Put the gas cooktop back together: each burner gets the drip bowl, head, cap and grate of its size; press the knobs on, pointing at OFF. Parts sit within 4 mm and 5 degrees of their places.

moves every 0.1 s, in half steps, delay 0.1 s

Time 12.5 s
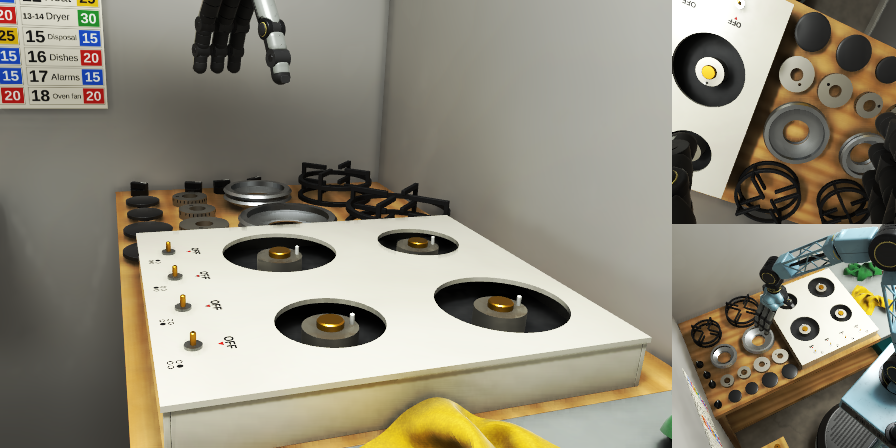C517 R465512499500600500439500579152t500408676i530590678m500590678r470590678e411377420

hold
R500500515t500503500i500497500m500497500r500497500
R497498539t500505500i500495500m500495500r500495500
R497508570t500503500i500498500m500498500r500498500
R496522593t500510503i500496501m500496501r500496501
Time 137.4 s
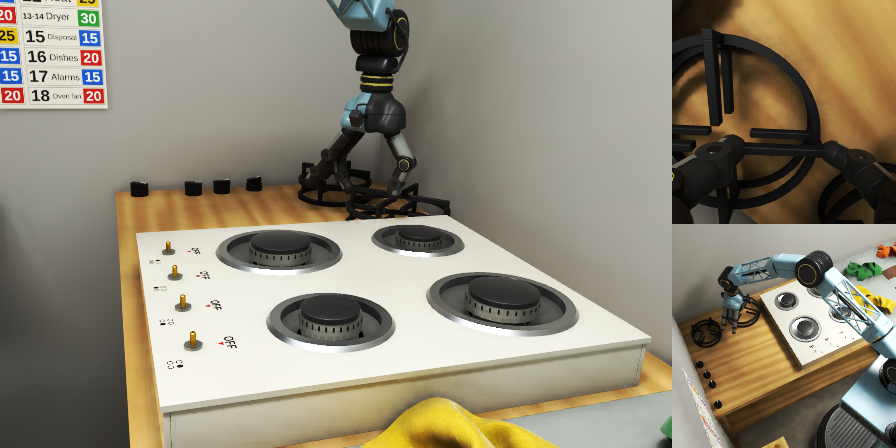C517 R517569546500600500411500546067t500453676i530610669m500544678r470608670e462444460

Ri500496502r500495503
R500498500i500494503r500501500
Ri500493504r500502499
R500496500i500494503r500499500
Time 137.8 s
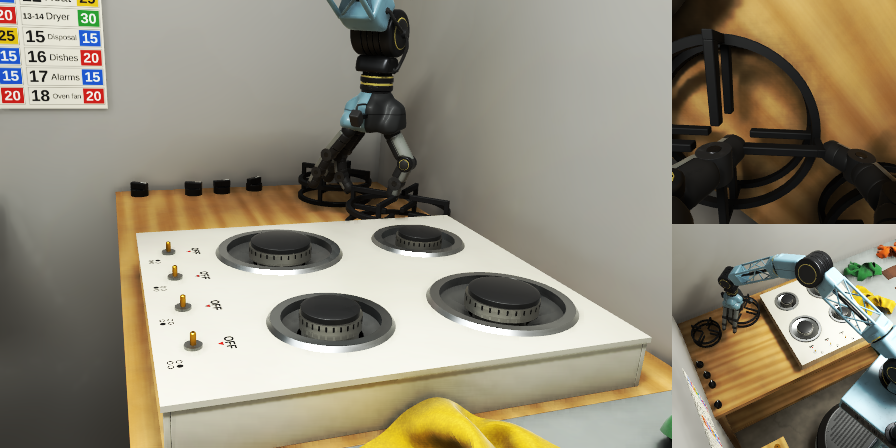C517 R518569546500600500411500546067t500453676i530602673m500544678r470606672e462444460

Ri500495502r500498501
hold
Ri500497501r500497502
hold
R500490500
R499474498r500500499
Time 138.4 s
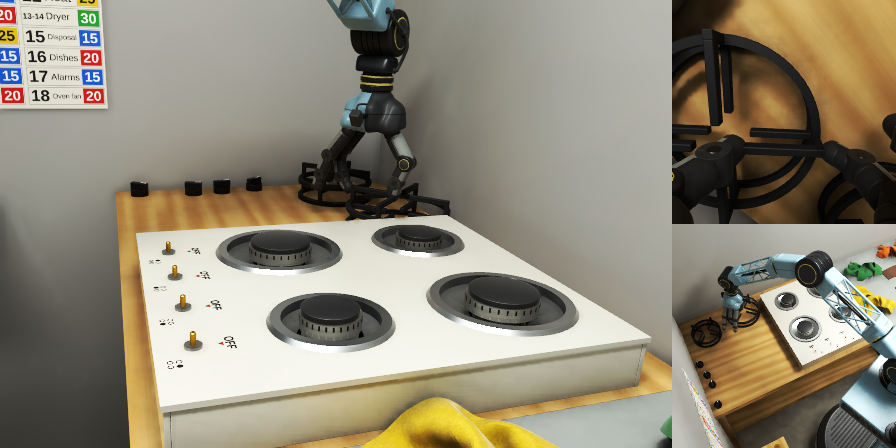C517 R517569546499600500411499546067t500453676i530595676m500544678r470602674e462444460

R498454485
R498434464r500499500
R502424436r500495502
R506430412
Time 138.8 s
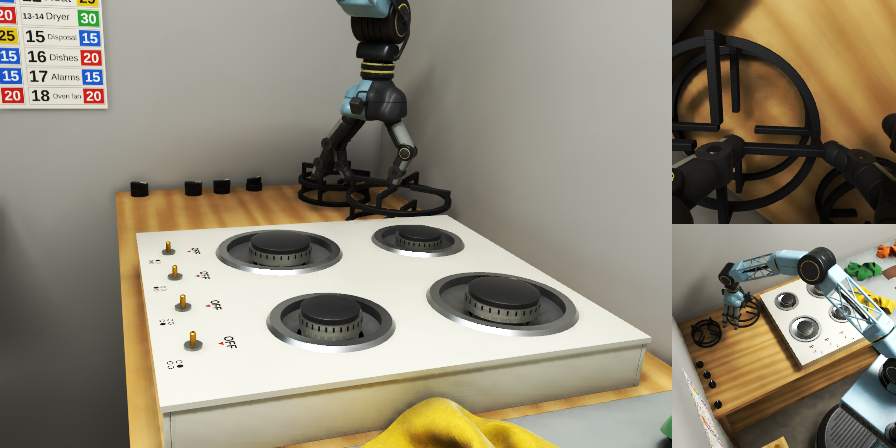C517 R517560542499600501411499546067t500453676i530595676m500544678r470601673e461434454

R511448397r500495502
R515462390
R516470388
R516476386499498498500
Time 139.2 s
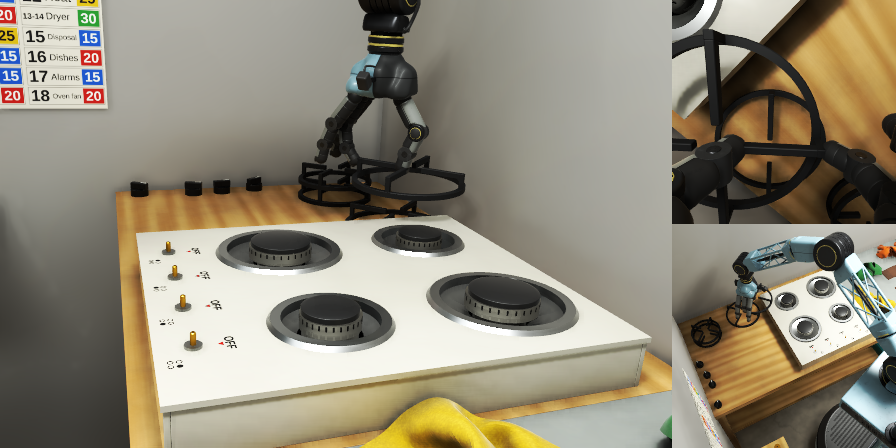C517 R520550521499600501411499546067t500453676i530595676m500544678r470596676e461419438

R516482386
R516486386
R518490387
R519492385
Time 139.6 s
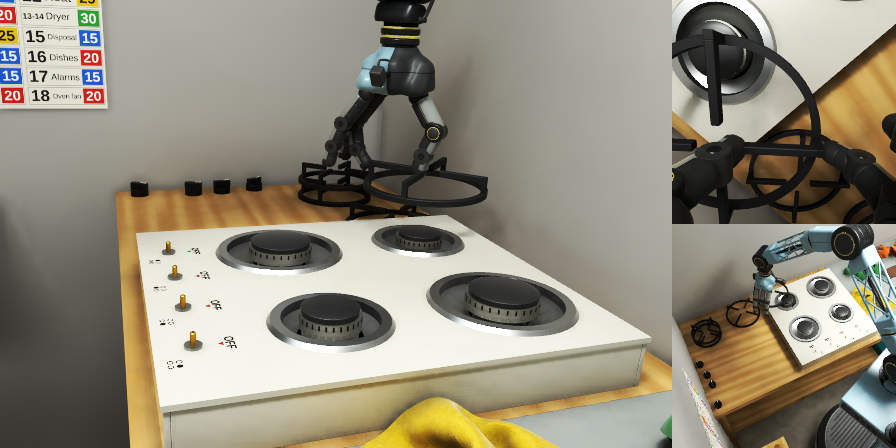C517 R523547498500600501411499545067t500453676i530595676m500544678r470595676e460410424

R519494385
R519496385
R518500387498500499500
R518502387
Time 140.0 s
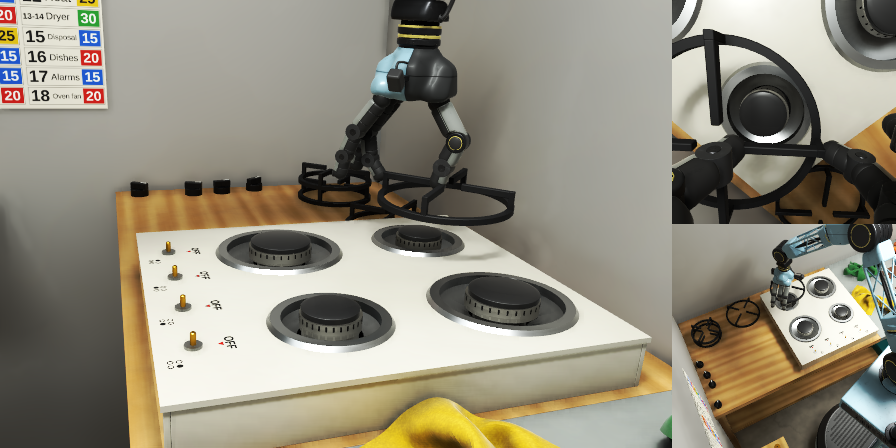C517 R527547474500600501411499545067t500453676i530595676m500544678r470595676e460405410

R519504385
R520506385
R518510387
R517516388497500497500
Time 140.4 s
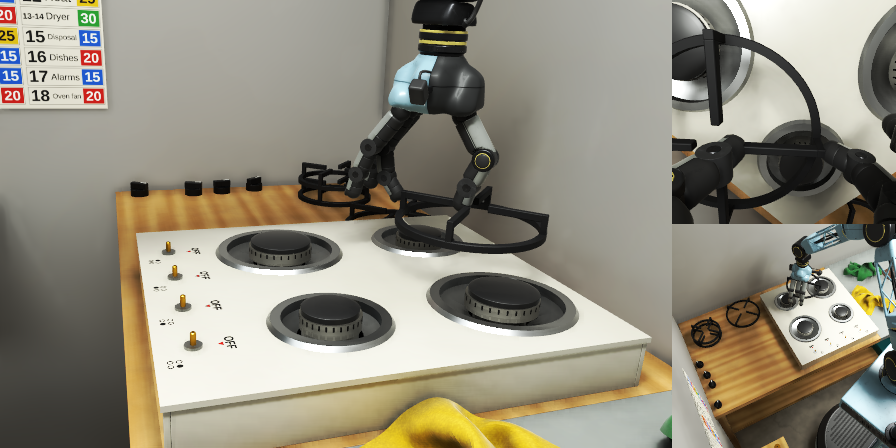C517 R531549451499600501411499545067t500453676i530595676m500544678r470595676e460403397

R517518399
R514518417
R509514446
R503506476
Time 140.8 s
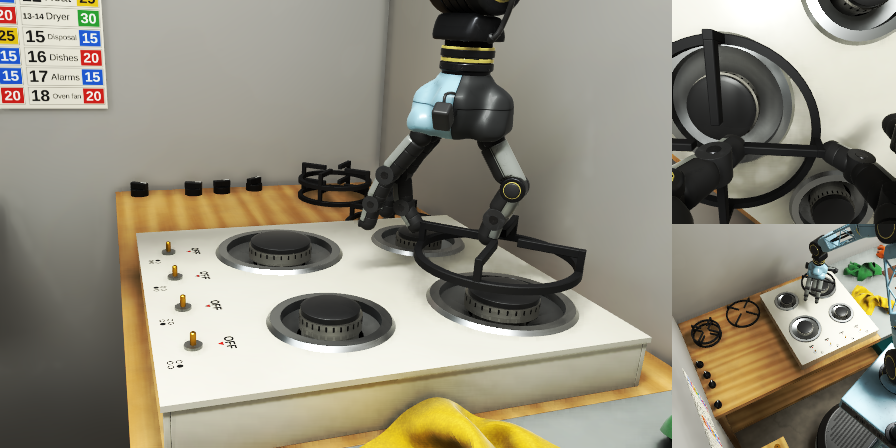C517 R535553431500600500411500545067t500453676i530595676m500544678r470595676e462404389

hold
R499494502
hold
R502504499
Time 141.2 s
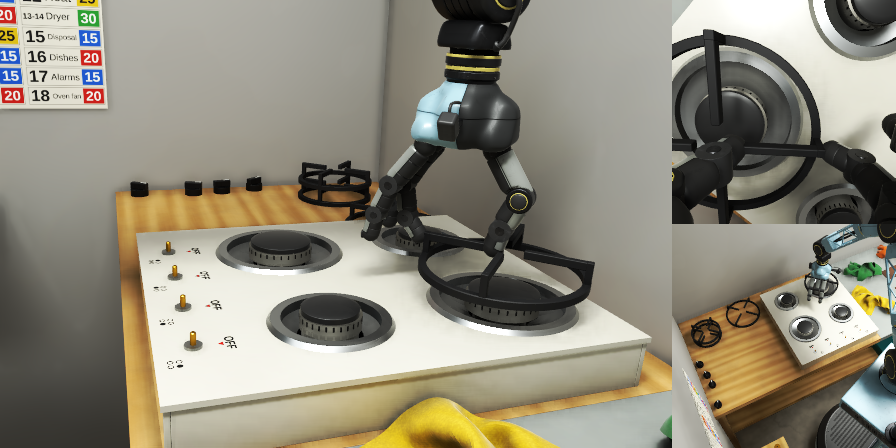C517 R535554430500600500410500545067t500453676i530595676m500544678r470595676e462404389

R503518497496498499500
R503528497
R501530498
R499524498
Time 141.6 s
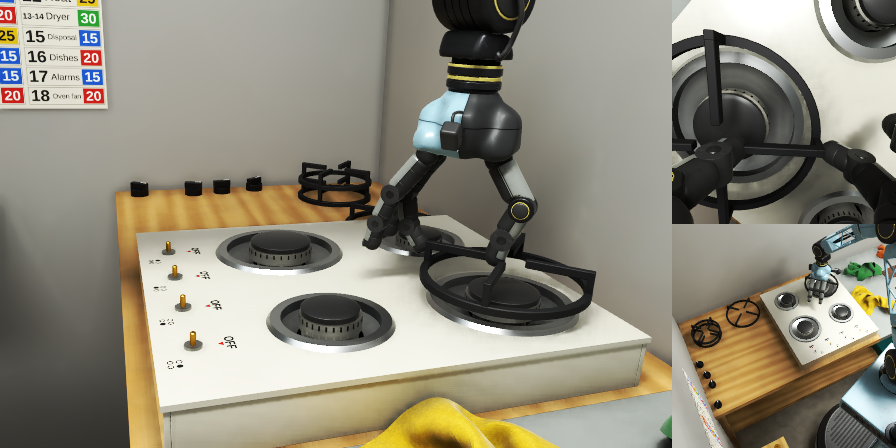C517 R536558430499600499410500544067t500453676i530595676m500544678r470595676e464407390

R498518499
R500512500501500498500t500516497m500475495
R499506502t500500499m500499500
Rt500499500m500500501
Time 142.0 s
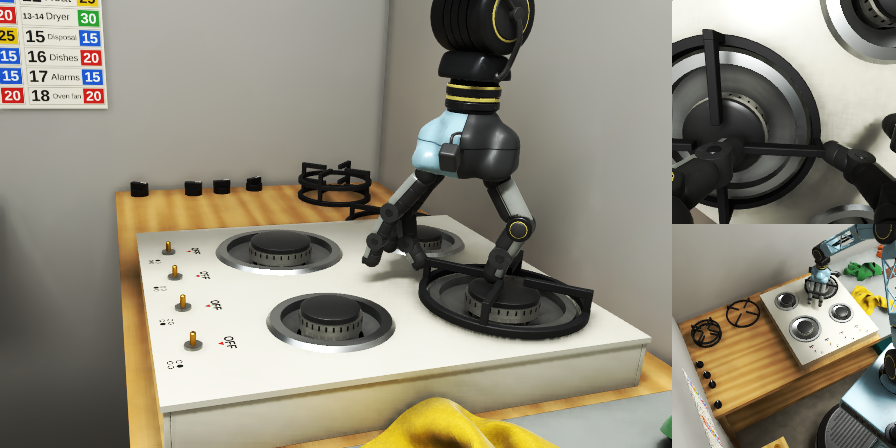C517 R535562429500600499410500544068t500453675i530595676m500545678r470595676e466409390

Rm500501500
Rt500499500
hold
Rt500495500i500502499m500504499r500502499
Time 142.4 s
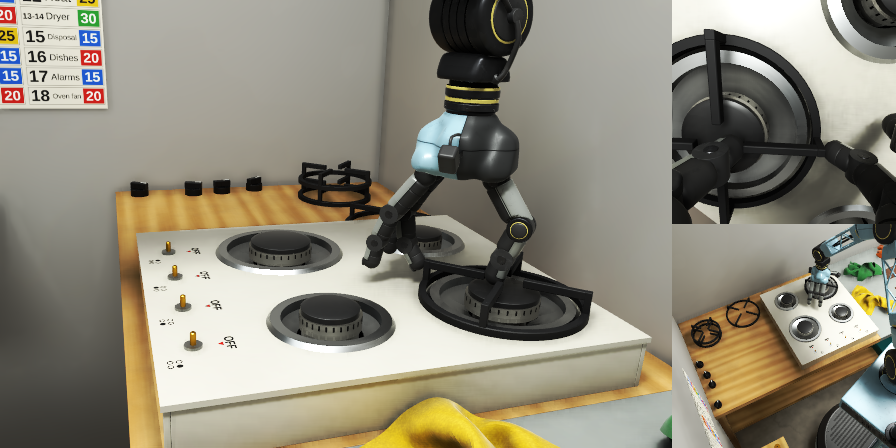C517 R535562429500600499410500544073t500451675i530595676m500547678r470595676e466408390

Rt500491501i500515492m500508500r500514492
Rt500486500i500517491m500511500r500517491
Rt500485500i500516490m500509500r500516490
R500496500t500488499i500515489r500514491
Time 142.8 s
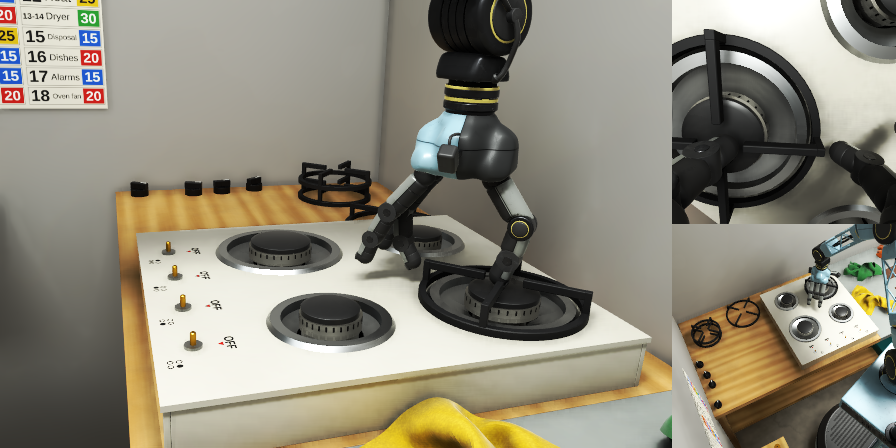C517 R535562429500600499410501544092t500441676i530609669m500556678r470610668e466408391

R500486500t500498500i500513490r500512491
R500474500t500503500r500508493
R500464500t500505500
R500468500r500505496
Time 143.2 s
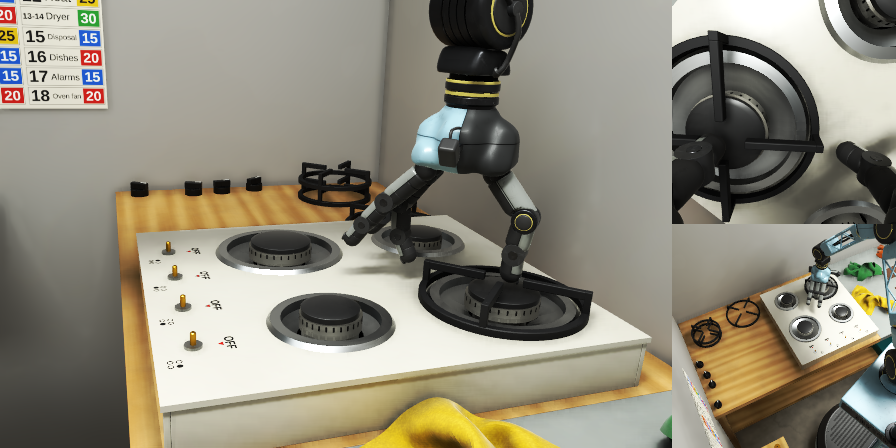C517 R535559430500600499410501544100t500436676i530623658m500559678r470620661e464406390

Ri500501499r500503497
R501496498r500503497
R501500498r500505496
Rr500503497
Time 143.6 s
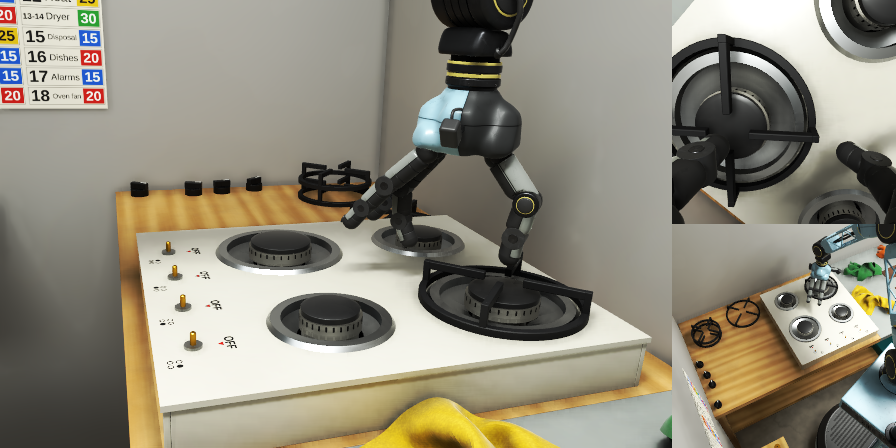C517 R535556429500600499410501544098t500438675i530624657m500559678r470619662e463405389

Rr500504497
Rr500505496
R500502500r500505496
hold
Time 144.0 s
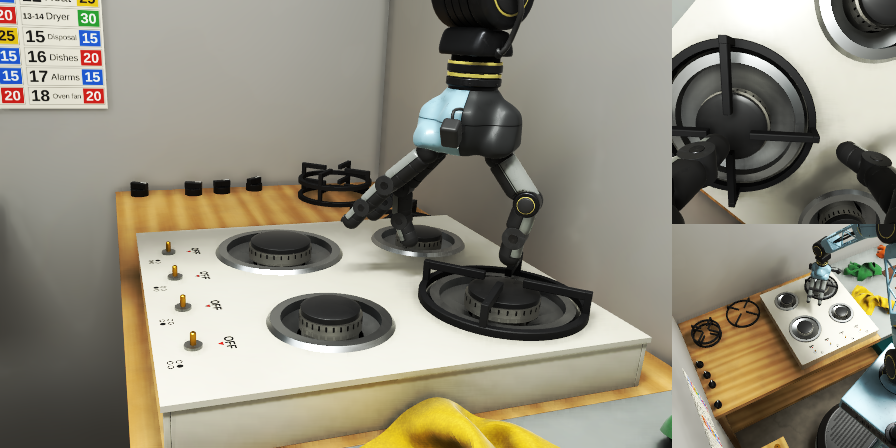C517 R535556429500600499410501544098t500438675i530624657m500559678r470623659e463405389

Rr500501499
hold
Rr500502498
R499498504t500502500m500498500r500502498
R495492524t500505500m500494500
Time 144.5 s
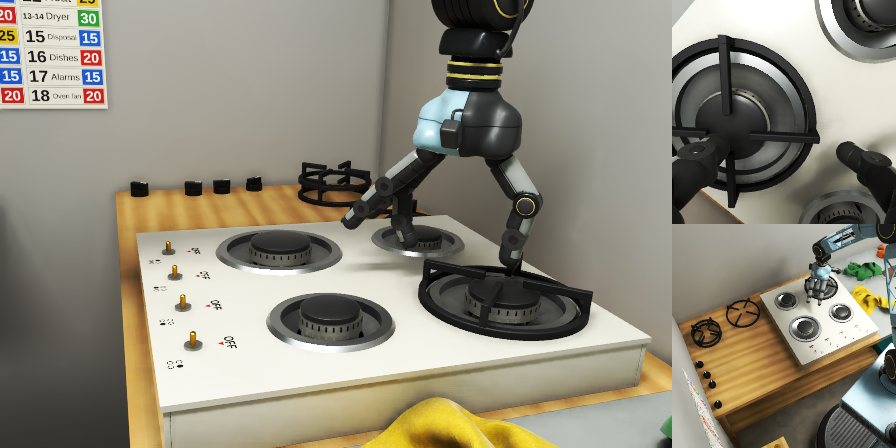C517 R535556430500600499410501544097t500438675i530624657m500559678r470623659e463405390

R491486552r500502498
R486486583m500495500
R485492604t500503500
R484500614
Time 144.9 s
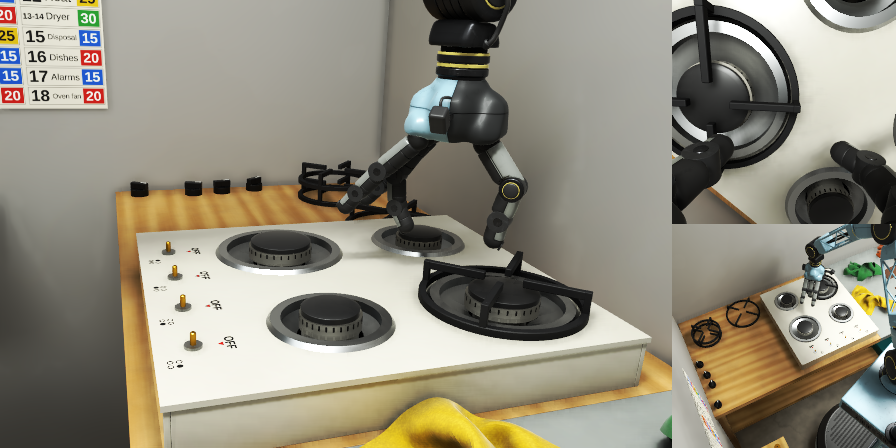C517 R533553444500600499410501544087t500443675i530624657m500553678r470622659e462405397

R483502616500502500500t500503500e502514571
R482504613m500496500r500502498e502516571
R482506613t500506500i500496504m500490499r500500499e503520568
R484508614t500501500i500501500m500501500r500504496e505524564
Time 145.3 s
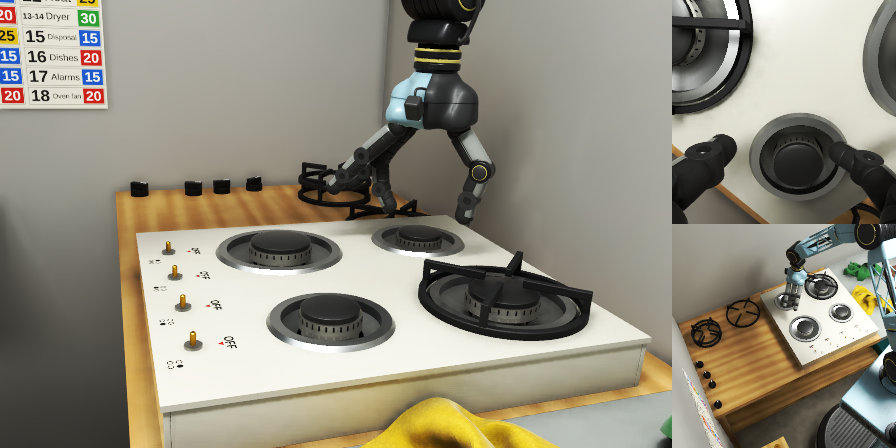C517 R529554468500600499411501545079t500446675i530624658m500548678r470621661e463409412

R484508614502500501500e504528566
R484510614m500505501r500505496
R482510613r500505496
R482512613
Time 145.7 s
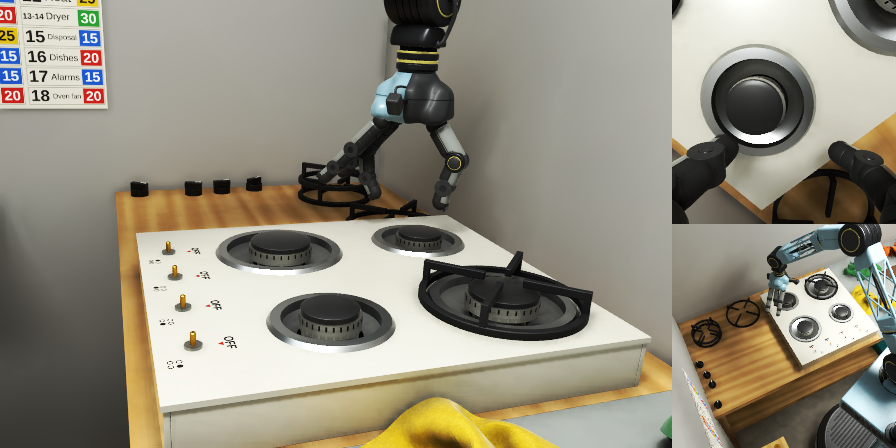C517 R526556491499600499411500545083t500446675i530624658m500552678r470624658e463415425

R484512614r500501499
R484516612r500501499
R484518612502500499500
R483518612
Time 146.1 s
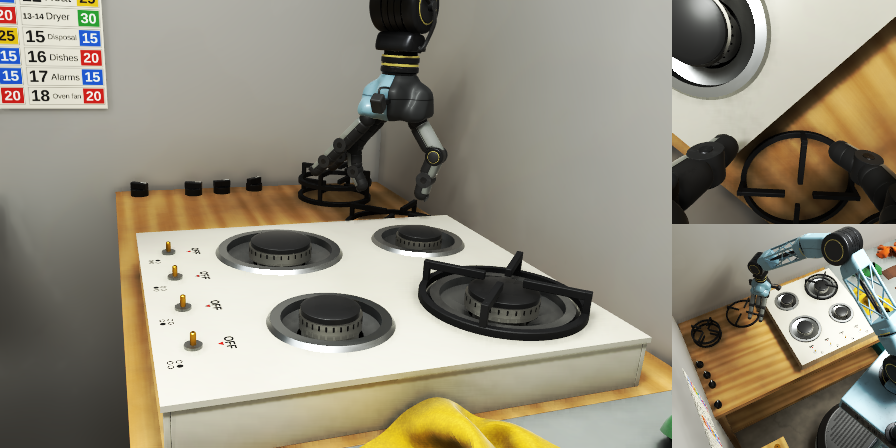C517 R522559514499600499411500545083t500446675i530624658m500552678r470623658e463424440

R483520612
R483524612
R486528608
R487530590
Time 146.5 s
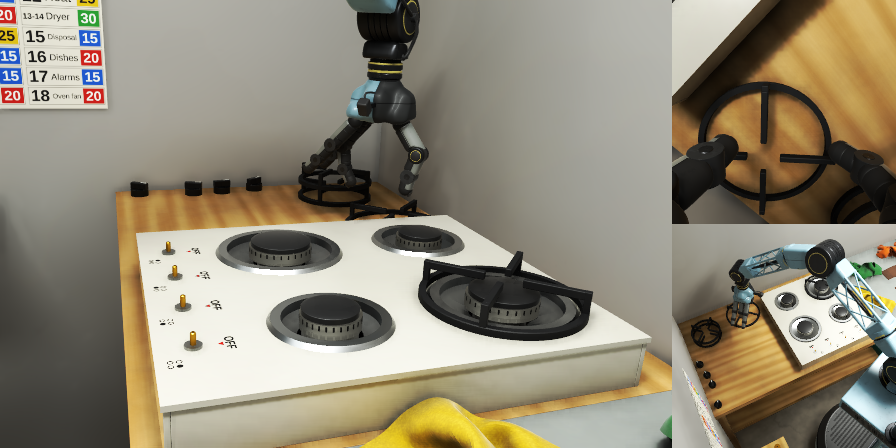C517 R519564537500600500411500545083t500446675i530624658m500552678r470623658e462437455

R489528566
R494518536
hold
hold
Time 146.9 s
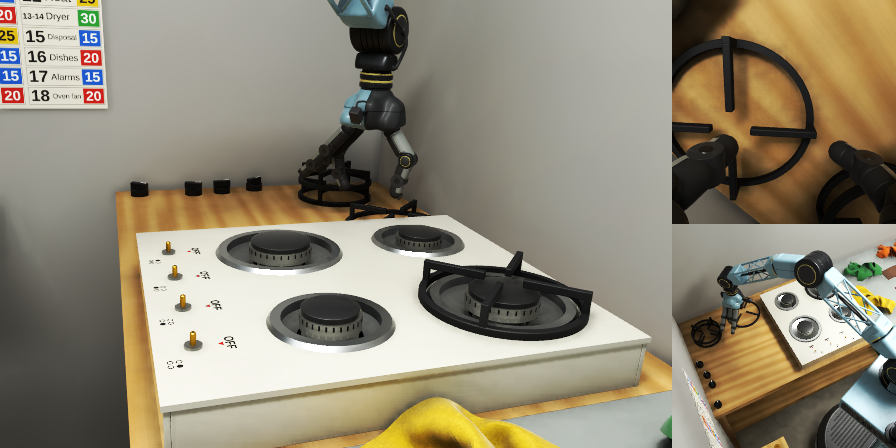C517 R517568546500600500411500545083t500446675i530624658m500552678r470623658e461444461

hold
hold
R500518500
R500538500
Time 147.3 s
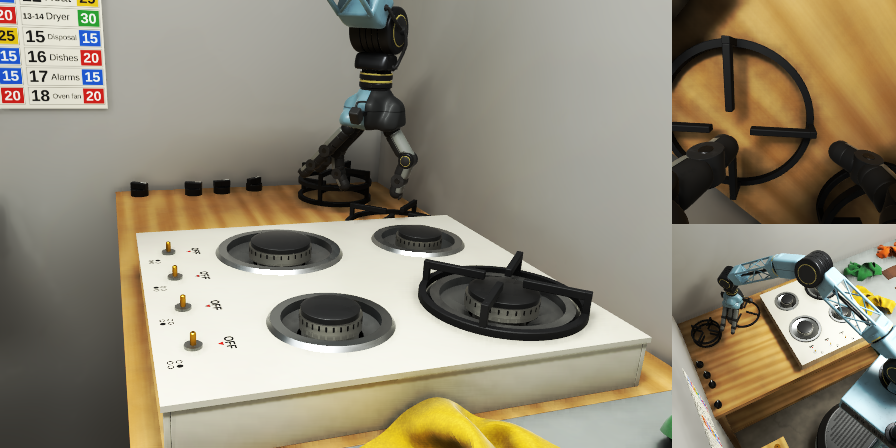C517 R517569546500600500411500545083t500446675i530624658m500552678r470623658e461444461

R500548500500502500500
R502540501t500502501m500498500
R501524498t500506501m500495500
R501512498t500509500m500492500
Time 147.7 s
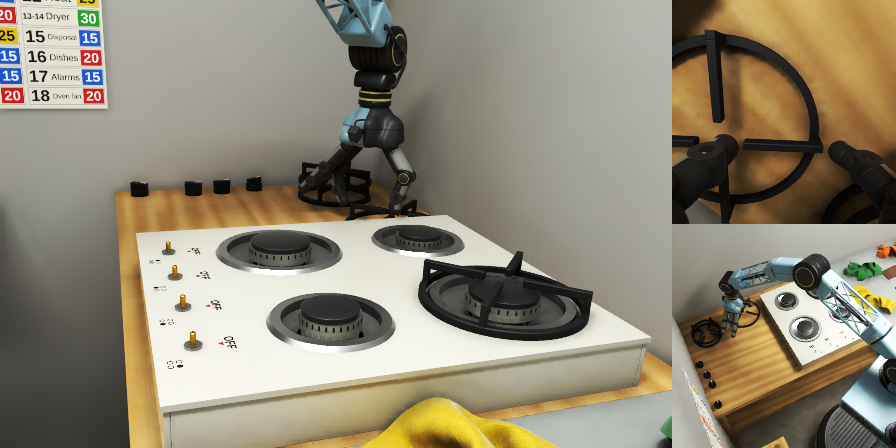C517 R517577546500600500411500546079t500448676i530624658m500550678r470623658e462449463

Rt500511500m500490500
Rt500502499i500500499m500496499r500501499
Rt500512498i500498502m500480496r500499501
Rt500523495i500495504m500464490r500495504
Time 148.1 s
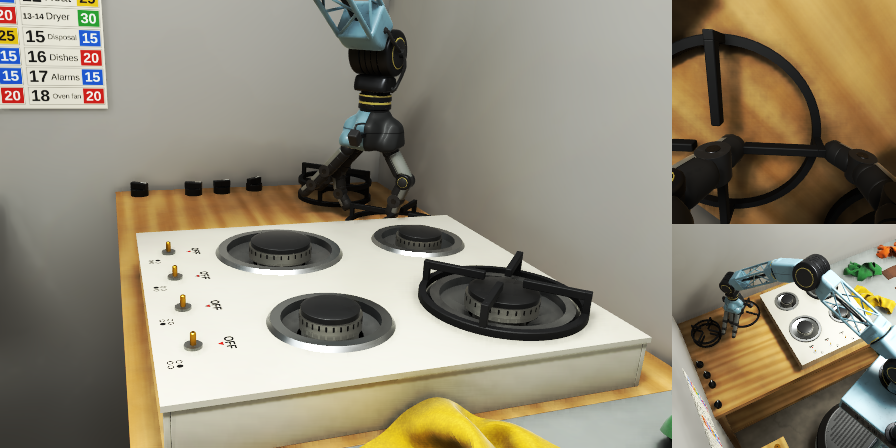C517 R517578546500600500411500546070t500452676i530621660m500546678r470622659e463449462

Rt500529493i500493505m500456486r500492506
Ri500492506m500457487r500492506
Rt500531492i500492506m500455485r500492506
Ri500492505r500492505
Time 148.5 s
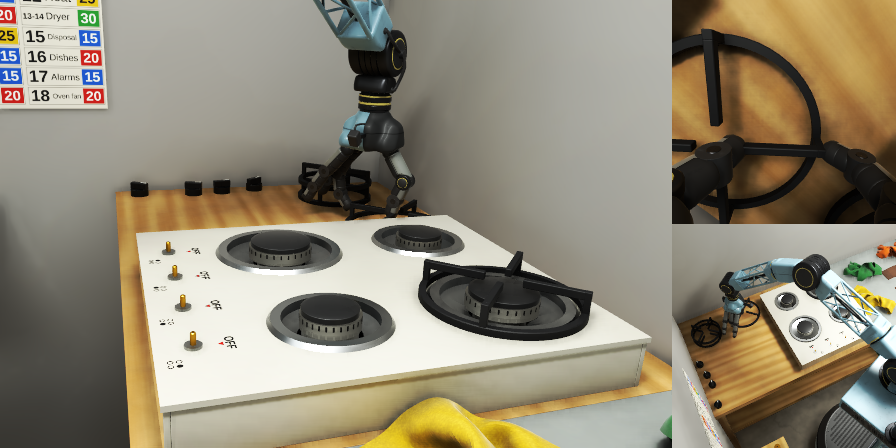C517 R517578546500600500411500546068t500454675i530613667m500544677r470613666e463449463

Ri500492505r500492505
Ri500492505r500492505
Ri500492505r500492505
hold
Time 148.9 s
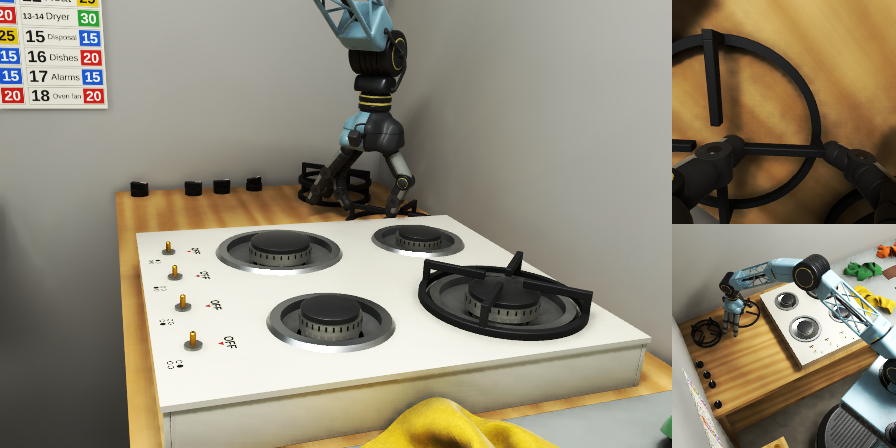C517 R517578546500600500411500546067t500454675i530603673m500544677r470603673e463449462

hold
R500496500
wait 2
R500480500
R497462497
